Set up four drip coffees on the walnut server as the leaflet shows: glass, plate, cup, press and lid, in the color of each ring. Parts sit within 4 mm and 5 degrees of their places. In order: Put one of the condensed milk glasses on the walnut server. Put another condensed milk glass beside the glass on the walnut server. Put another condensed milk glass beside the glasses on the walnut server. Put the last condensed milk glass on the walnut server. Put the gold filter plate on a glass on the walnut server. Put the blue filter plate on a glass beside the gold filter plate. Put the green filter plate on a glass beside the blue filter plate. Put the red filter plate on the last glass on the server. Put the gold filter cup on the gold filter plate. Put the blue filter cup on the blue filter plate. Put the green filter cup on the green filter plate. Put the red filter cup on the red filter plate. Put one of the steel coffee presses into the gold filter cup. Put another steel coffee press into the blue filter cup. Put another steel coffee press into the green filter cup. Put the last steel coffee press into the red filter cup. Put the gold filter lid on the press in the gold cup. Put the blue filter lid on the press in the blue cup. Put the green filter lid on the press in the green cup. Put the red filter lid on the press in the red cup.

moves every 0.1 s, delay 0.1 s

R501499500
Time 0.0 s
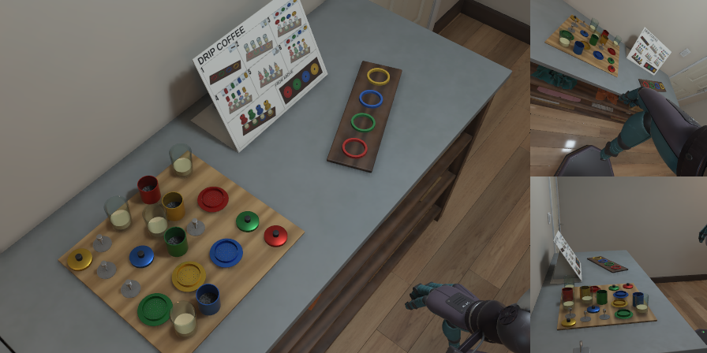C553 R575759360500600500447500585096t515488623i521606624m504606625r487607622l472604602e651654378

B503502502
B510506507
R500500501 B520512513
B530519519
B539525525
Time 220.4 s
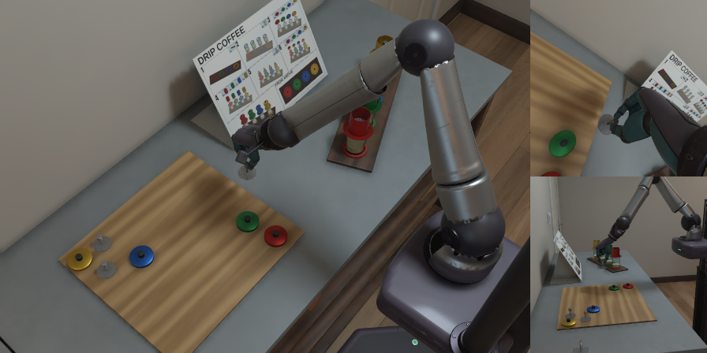C553 R492788484499600500437499577002t515534624i516557626m507545562r490543556l478542550e571671450

R554488551500517499500e528491501
R554487551500516499500
R554487551500516500500
R554487551500516500500
R555487550500516500500
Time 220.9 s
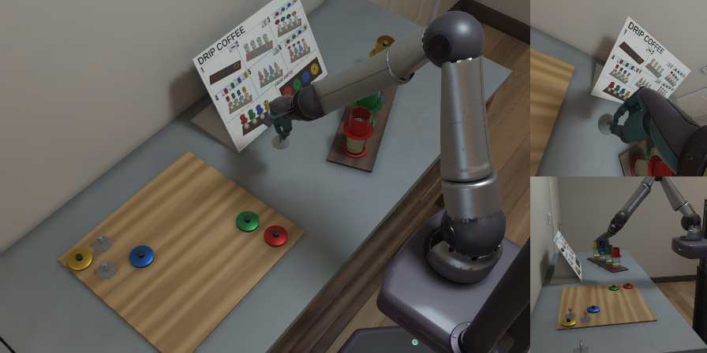C553 R513783505500600500456500590002t516534624i516557626m507545562r490543556l478542550e582668451

R555488550500516500500e526500506
R555488550500516500500e526503509
R554488551500515500500e526505510
R554488551500515500500e525506511
R554487551500514499500e525507511
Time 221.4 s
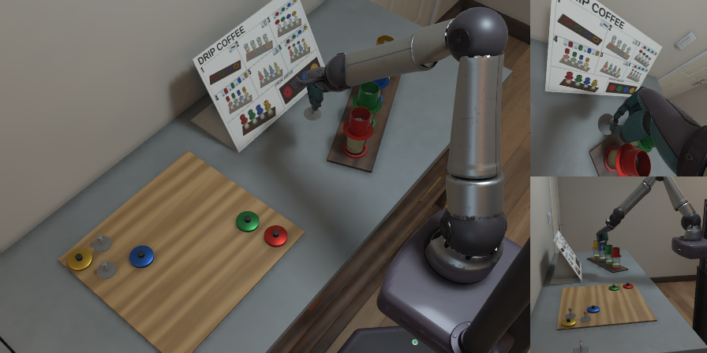C553 R534779526500600500477500597002t516534624i516557626m507545562r490543556l478542550e593669454

R554487550501514499500e524509512
R554488550501513500500
R554488550501512500500
R555489550500512500500
R554489550500511500500
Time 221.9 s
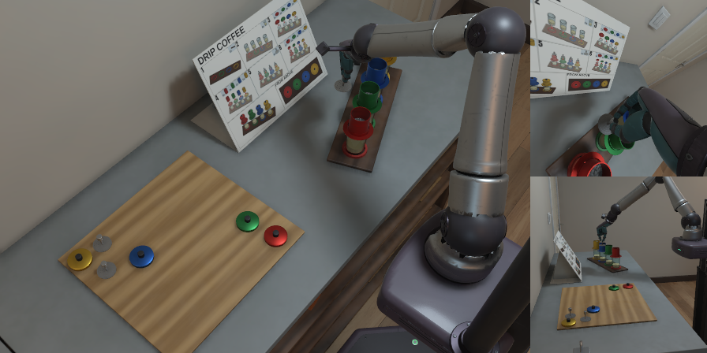C553 R556774547500600500495500600002t516534624i516557626m507545562r490543556l478542550e602673459

R552492547500510500500e523520519
R548495544501508500500
R541501537501506500500
R532506529501505500500
R520509518
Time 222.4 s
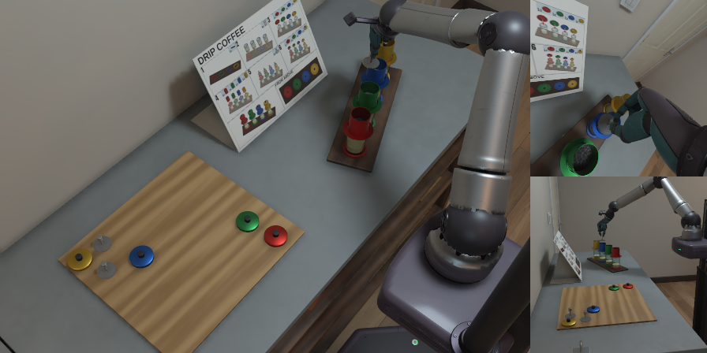C553 R575772565500600500507500600002t516534624i516557626m507545562r490543556l478542550e610681466

R511510508
hold
R501503499
hold
hold
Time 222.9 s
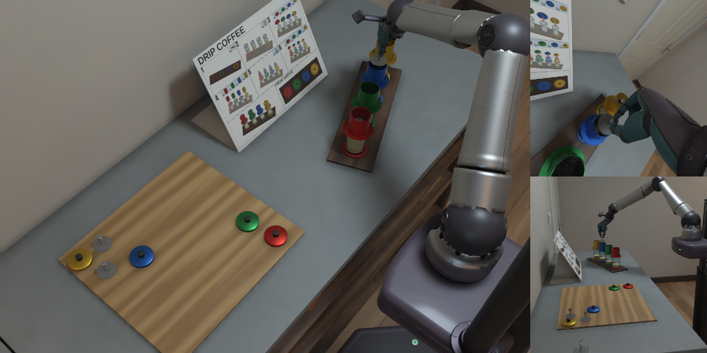C553 R579776569500600500509500600002t516534624i516557626m507545562r490543556l478542550e610683468

hold
hold
hold
R500499498
R499499497
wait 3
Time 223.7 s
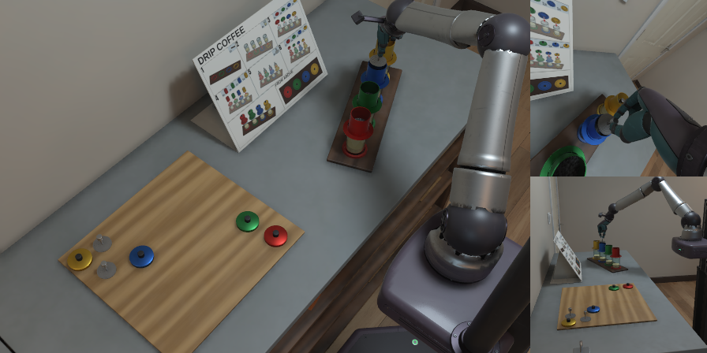C553 R578776569500600500509500600002t516534624i516557626m507545562r490543556l478542550e610683468

hold
R501501499
R501503499
R501506499
R501508498
R501509498
R500509498
